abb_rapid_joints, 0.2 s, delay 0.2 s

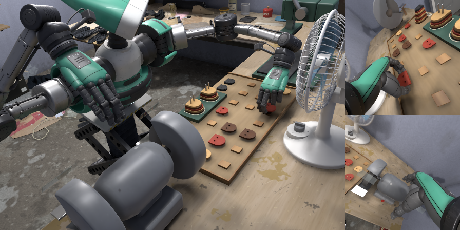R joints 144 78 -77 109 -84 105 -149, 421 -347 290, -1 0 -100, 100 0 -1, 96, tips 15 -12 123, 21 106 124, 4 106 125, -13 107 122, -28 104 102. L joints 112 46 -93 72 129 -78 -66, 593 183 43, -1 -2 -100, 0 100 -2, 42, tips 15 -16 124, 24 -73 126, 7 -74 125, -10 -40 63, -21 -39 57. Torso joints 156. Base. Camera 919 -663 637, -56 61 -57, 78 62 -11
T_ROB_R: MoveAbsJ [144.0,78.4,-77.1,108.9,-84.0,105.1,-148.7], vmax, fine, tool0;
T_ROB_R: g_MoveTo 96.0;
T_ROB_R: Set_thumb [15.0,-12.0,123.1];
T_ROB_R: Set_index [21.1,105.6,124.2];
T_ROB_R: Set_middle [3.9,106.3,125.3];
T_ROB_R: Set_ring [-12.5,106.7,121.6];
T_ROB_R: Set_little [-28.1,104.4,102.2];
T_ROB_L: MoveAbsJ [111.6,45.7,-93.0,72.0,128.9,-77.6,-66.2], vmax, fine, tool0;
T_ROB_L: g_MoveTo 42.1;
T_ROB_L: Set_thumb [15.5,-16.3,124.4];
T_ROB_L: Set_index [23.7,-73.2,125.6];
T_ROB_L: Set_middle [6.7,-73.7,125.4];
T_ROB_L: Set_ring [-9.6,-40.3,63.1];
T_ROB_L: Set_little [-20.8,-39.1,57.2];
Set_torso [156.1];
Set_base [0.0,0.0,0.0];

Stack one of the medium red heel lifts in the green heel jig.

T_ROB_R: MoveAbsJ [144.1,78.4,-77.0,108.9,-83.9,105.2,-148.7], vmax, fine, tool0;
T_ROB_L: MoveAbsJ [119.5,53.8,-93.5,87.0,130.5,-78.2,-56.9], vmax, fine, tool0;
T_ROB_L: g_MoveTo 27.5;
T_ROB_L: Set_thumb [16.1,-31.6,122.2];
T_ROB_L: Set_index [22.6,-64.8,124.4];
T_ROB_L: Set_middle [5.6,-64.4,123.1];
T_ROB_L: Set_ring [-9.5,-40.4,58.4];
T_ROB_L: Set_little [-19.8,-39.1,54.2];
